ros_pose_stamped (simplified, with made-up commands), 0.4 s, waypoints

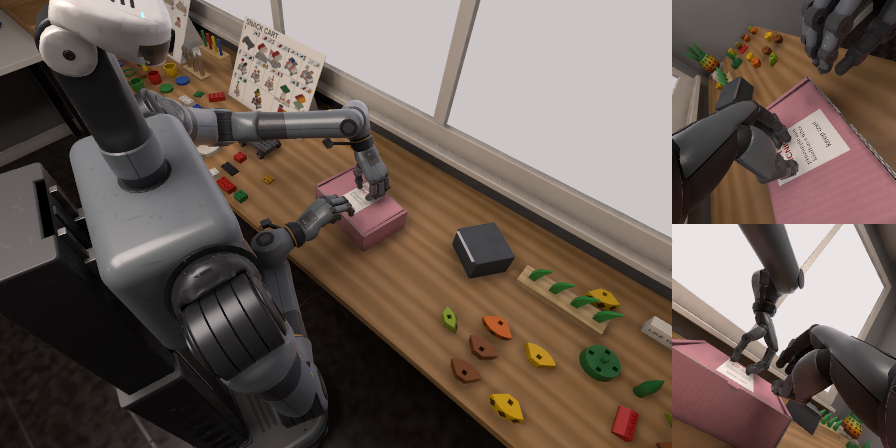R 422 105 931, 81 5 -59, 58 4 81, 19, tips 16 29 124, 25 64 125, 6 64 124, -14 65 121. L 545 162 893, 0 13 -99, -14 98 13, 29, tips 17 -23 124, 25 -67 124, 6 -69 124, -15 -70 121. Base. Camera 78 -450 1710, 32 53 -79, 86 -52 0
right_pose: {position: {x: 0.4222, y: 0.1049, z: 0.9314}, orientation: {x: 0.610, y: 0.649, z: 0.332, w: 0.311}}
right_gripper: {position: 0.0187}
right_thumb: {thumb_x: 0.0164, thumb_y: 0.0289, thumb_z: 0.1239}
right_index: {index_x: 0.0251, index_y: 0.0645, index_z: 0.1250}
right_middle: {middle_x: 0.0056, middle_y: 0.0637, middle_z: 0.1242}
right_ring: {ring_x: -0.0142, ring_y: 0.0647, ring_z: 0.1206}
left_pose: {position: {x: 0.5450, y: 0.1625, z: 0.8926}, orientation: {x: -0.069, y: 0.996, z: 0.065, w: 0.002}}
left_gripper: {position: 0.0285}
left_thumb: {thumb_x: 0.0168, thumb_y: -0.0230, thumb_z: 0.1238}
left_index: {index_x: 0.0254, index_y: -0.0674, index_z: 0.1240}
left_middle: {middle_x: 0.0056, middle_y: -0.0686, middle_z: 0.1240}
left_ring: {ring_x: -0.0147, ring_y: -0.0705, ring_z: 0.1211}
base: {forward: 0.0000, left: 0.0000, turn_left: 0.000}

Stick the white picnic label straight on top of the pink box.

right_pose: {position: {x: 0.4256, y: 0.0093, z: 0.9586}, orientation: {x: 0.611, y: 0.657, z: 0.322, w: 0.302}}
right_gripper: {position: 0.0188}
right_thumb: {thumb_x: 0.0163, thumb_y: 0.0284, thumb_z: 0.1238}
right_index: {index_x: 0.0249, index_y: 0.0644, index_z: 0.1250}
right_middle: {middle_x: 0.0056, middle_y: 0.0638, middle_z: 0.1242}
right_ring: {ring_x: -0.0141, ring_y: 0.0648, ring_z: 0.1206}
left_pose: {position: {x: 0.4879, y: 0.1583, z: 0.8824}, orientation: {x: -0.069, y: 0.995, z: 0.069, w: -0.002}}
left_gripper: {position: 0.0374}
left_thumb: {thumb_x: 0.0171, thumb_y: -0.0233, thumb_z: 0.1240}
left_index: {index_x: 0.0264, index_y: -0.0795, index_z: 0.1266}
left_middle: {middle_x: 0.0056, middle_y: -0.0736, middle_z: 0.1260}
left_ring: {ring_x: -0.0152, ring_y: -0.0712, ring_z: 0.1211}
base: {forward: 0.0002, left: 0.0000, turn_left: -0.002}
